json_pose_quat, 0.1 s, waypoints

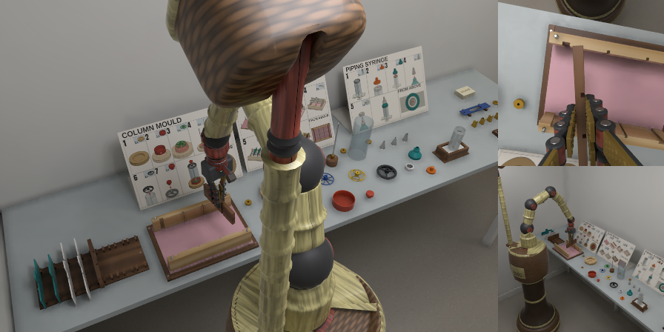R 499 -220 164, 1 1 -100, 22 98 1, 11. Base. Camera -242 515 1317, 46 -55 -69, -77 -64 0
{"arm": {"position": [0.499, -0.220, 0.164], "rotation": [0.003, 0.109, 0.994, 0.005], "gripper": 0.011}, "base": [0.000, 0.000, 0.000]}

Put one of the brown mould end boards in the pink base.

{"arm": {"position": [0.480, -0.253, 0.152], "rotation": [0.004, 0.174, 0.985, 0.001], "gripper": 0.000}}
